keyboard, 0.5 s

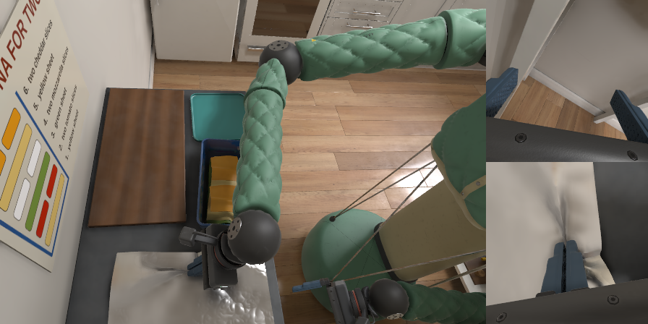R -6 663 158, -46 89 -6, -12 0 99, 2. L 277 824 98, -89 44 -12, -29 -34 90, 110. Camera 1559, 12 83 55, 99 -15 0

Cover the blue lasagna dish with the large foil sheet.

R> d4 r50 z2
